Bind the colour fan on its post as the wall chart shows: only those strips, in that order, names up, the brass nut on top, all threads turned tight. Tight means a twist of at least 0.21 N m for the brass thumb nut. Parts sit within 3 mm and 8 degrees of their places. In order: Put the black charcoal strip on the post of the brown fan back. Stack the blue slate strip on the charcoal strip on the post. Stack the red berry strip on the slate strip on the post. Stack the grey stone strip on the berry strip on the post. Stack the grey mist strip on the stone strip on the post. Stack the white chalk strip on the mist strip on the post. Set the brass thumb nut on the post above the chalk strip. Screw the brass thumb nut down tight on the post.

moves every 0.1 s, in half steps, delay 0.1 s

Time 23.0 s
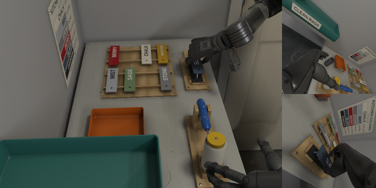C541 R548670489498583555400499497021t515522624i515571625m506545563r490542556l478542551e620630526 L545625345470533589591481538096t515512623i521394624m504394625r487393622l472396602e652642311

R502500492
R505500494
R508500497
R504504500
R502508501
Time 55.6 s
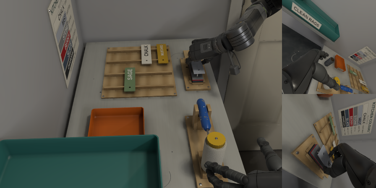C541 R548670488498580559400500498021t515522624i515571625m507545563r490542556l478542551e617630526 L545625345470533589591481538096t515512623i521394624m504394625r487393622l472396602e652642311

R497500494
R500500491
R505500494
R508500497
R505504498
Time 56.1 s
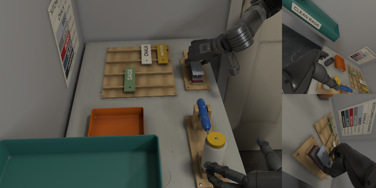C541 R548671487498580560400500498021t515522624i515571625m507545563r490542556l478542551e616631525 L545625345470533589591481538096t515512623i521394624m504394625r487393622l472396602e652642311

R500508500
hold
hold
hold
R501506498
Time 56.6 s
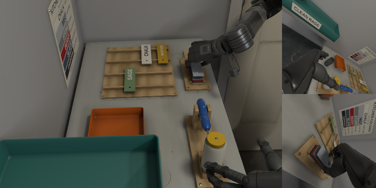C541 R548672488498580560400500498021t515522624i515571625m507545563r490542556l478542551e617631525 L545625345470533589591481538096t515512623i521394624m504394625r487393622l472396602e652642311

R501514498
R501516498
R498510499499500502500
hold
hold
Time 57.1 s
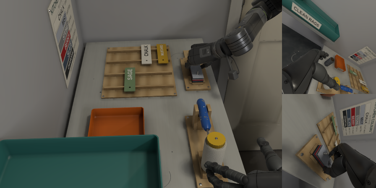C541 R548675488498581559400499498021t515522624i515571625m507545563r490542556l478542551e618632525 L545625345470533589591481538096t515512623i521394624m504394625r487393622l472396602e652642311

hold
Rt501509498i501491498
Rt500499500i500499500
Ri500501500
Rt500499500i500502500
Rt500499500i500502500
Rt500498500i500502500
Rt500495500i500504500m500499504r500500503l500499503
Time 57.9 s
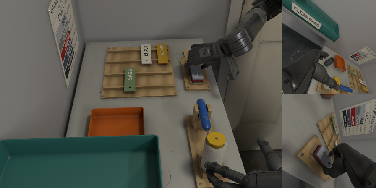C541 R548675488498581559400499498025t515520624i515574625m507545563r490542556l478542551e618632525 L545625345470533589591481538096t515512623i521394624m504394625r487393622l472396602e652642311

Rt500496500i500504500m500500506r500499504
Rm500500506r500497504l501498506
Rm500500506r500499505l500499503
R501488498m500499505l500500503
R501470498r500500504l500500502
